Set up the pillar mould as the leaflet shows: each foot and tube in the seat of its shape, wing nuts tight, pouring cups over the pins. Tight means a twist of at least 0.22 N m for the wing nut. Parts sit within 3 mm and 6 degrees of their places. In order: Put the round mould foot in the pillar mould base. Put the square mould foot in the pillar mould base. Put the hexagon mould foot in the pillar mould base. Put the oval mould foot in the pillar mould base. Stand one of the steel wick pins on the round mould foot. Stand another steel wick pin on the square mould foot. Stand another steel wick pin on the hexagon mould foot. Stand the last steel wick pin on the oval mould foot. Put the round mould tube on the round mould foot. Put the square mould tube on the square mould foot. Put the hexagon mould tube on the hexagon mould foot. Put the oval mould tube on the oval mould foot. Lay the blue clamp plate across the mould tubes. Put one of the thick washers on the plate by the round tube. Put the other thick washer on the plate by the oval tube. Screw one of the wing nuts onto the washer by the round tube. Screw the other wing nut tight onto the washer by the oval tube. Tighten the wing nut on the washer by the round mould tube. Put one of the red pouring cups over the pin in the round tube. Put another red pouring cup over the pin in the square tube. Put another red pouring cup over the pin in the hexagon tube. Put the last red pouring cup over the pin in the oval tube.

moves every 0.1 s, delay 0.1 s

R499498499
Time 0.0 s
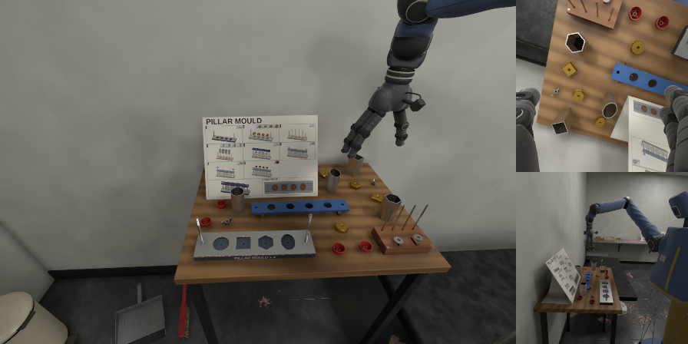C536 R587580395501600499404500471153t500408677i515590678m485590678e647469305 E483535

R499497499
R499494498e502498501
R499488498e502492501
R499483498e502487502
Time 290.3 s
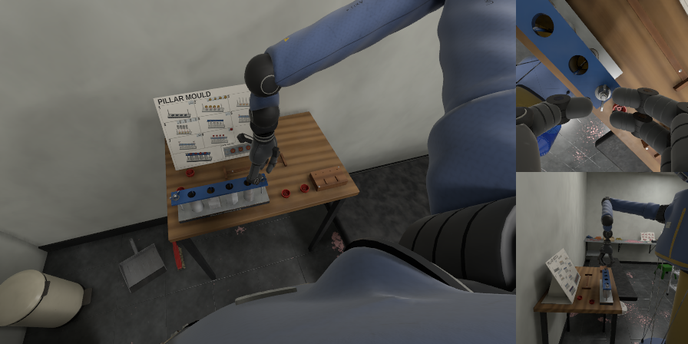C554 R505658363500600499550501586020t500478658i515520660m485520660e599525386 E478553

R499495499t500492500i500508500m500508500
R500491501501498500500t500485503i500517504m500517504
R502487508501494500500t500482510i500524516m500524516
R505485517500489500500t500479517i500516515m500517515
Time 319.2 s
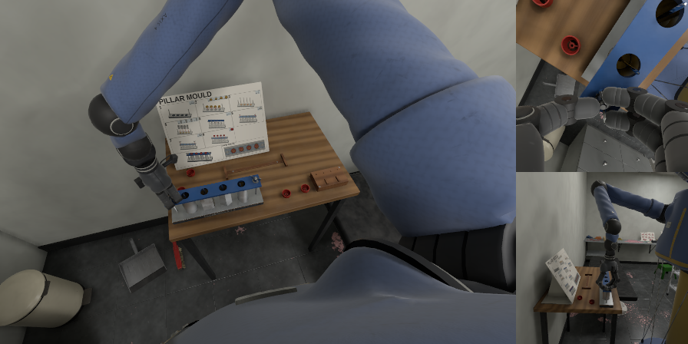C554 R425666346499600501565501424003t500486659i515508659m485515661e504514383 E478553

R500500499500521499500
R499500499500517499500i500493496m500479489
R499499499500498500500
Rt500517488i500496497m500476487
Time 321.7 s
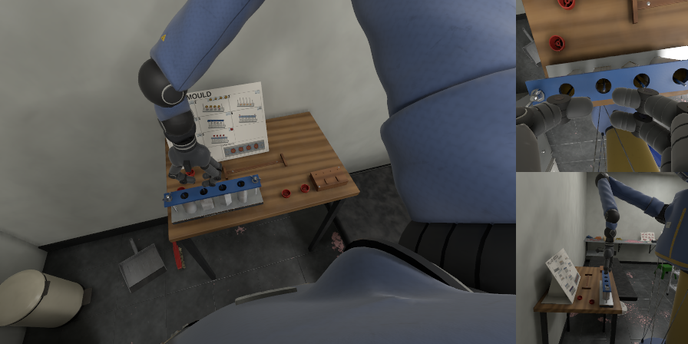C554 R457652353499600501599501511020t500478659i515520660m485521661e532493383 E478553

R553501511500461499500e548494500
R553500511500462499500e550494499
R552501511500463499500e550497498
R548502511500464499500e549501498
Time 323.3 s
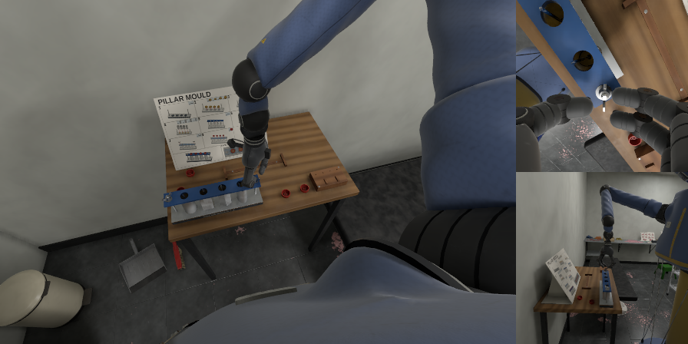C554 R499660362500600500537500593020t500478659i515520660m485521661e578505386 E478553

R499510499e509521505
R499509498e510520505
R499506498e509519503
R499503499e509516502
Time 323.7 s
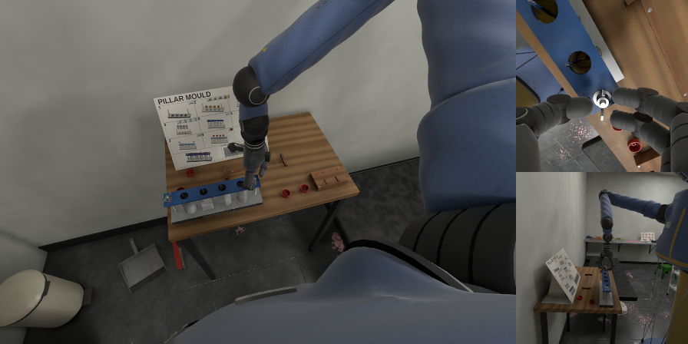C554 R499665362500600500535500594020t500478659i515520660m485521661e581515389 E478553

hold
hold
hold
Rt500504500i500495500m500495500
R500499498t500505500m500494500
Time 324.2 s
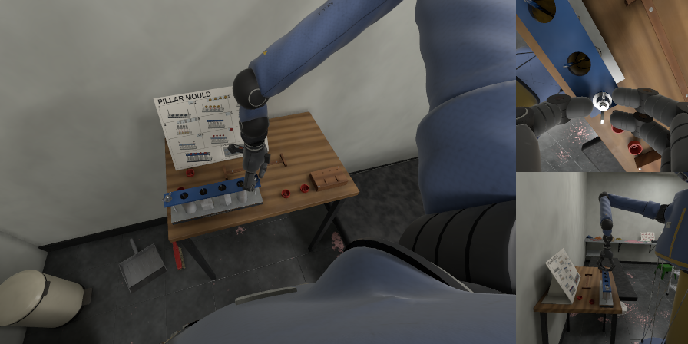C554 R499666363500600500535500594020t500478659i515520660m485521661e582517389 E478553

Rt500505500i500495500
Rt500504500i500495500m500494500
Rt500503500i500495500m500494500
Rt500503500i500495500m500494500
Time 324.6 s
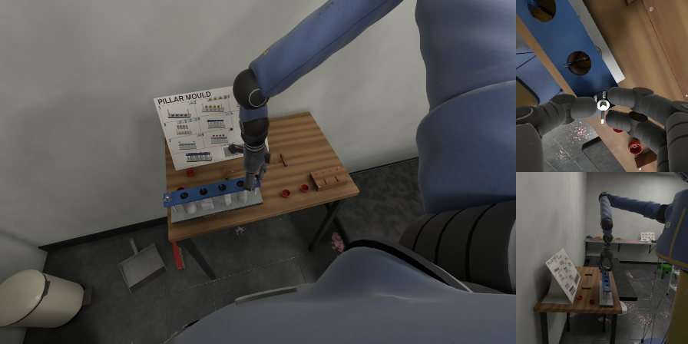C554 R499666362500600500535500594008t500484659i515514660m485514661e582517389 E478553

Rt500499499i500494499m500499499
R499499499t500502498i500497498m500497498
Rt500509494i500493495m500491495
Rt500516490i500489492m500487492
Rt500517489i500487492m500486491
Rm500485492
Rt500517490i500486493
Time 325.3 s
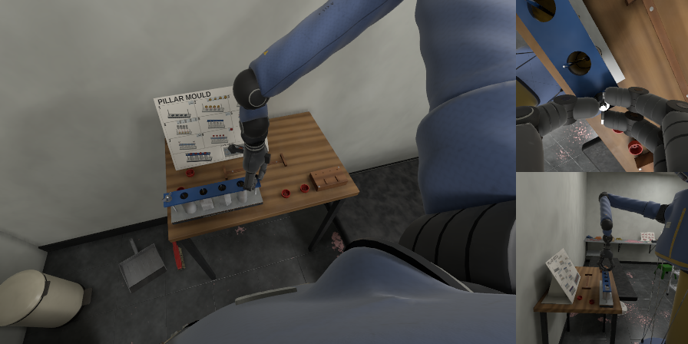C554 R499666362500600500535500594003t500485658i515511660m485511660e582517389 E478553

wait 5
R498499499
hold
hold
R498499499501510500500e511518501
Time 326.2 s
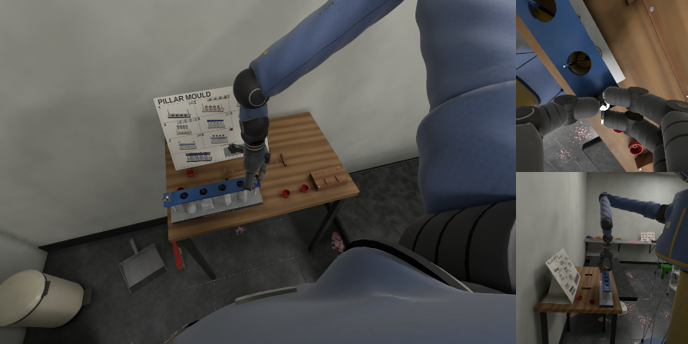C554 R499666363500600499535501594003t500486659i515511660m485511660e582517389 E478553

R498499499501519500500e521534502
R498499500501522500500e521534502
R498499499501522500500i500488492m500483490
R498500499501522500500
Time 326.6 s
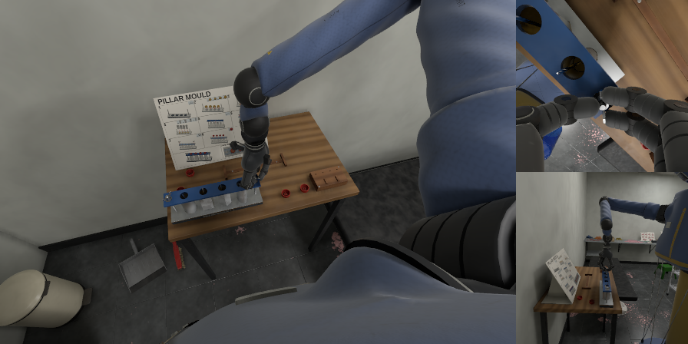C554 R498666363500600499557501582003t500485659i515508660m485514662e588528389 E478553

R498500499501521500500t500517488i500491493m500480488
R498500498501517500500
R498500498501512500500i500494496m500477487
R500499499500495500500
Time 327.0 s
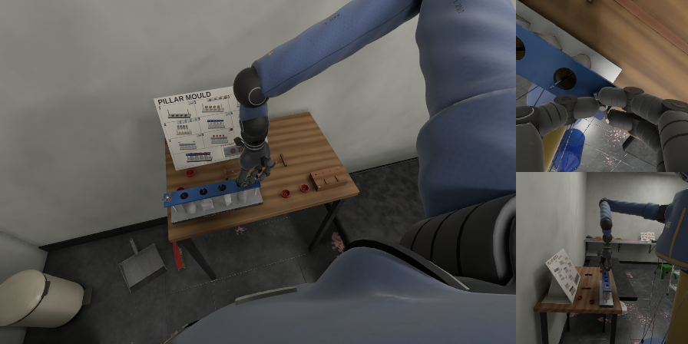C554 R498666363500600500576500565004t500485659i515505658m485518662e589530389 E478553

hold
Ri500496498
hold
hold
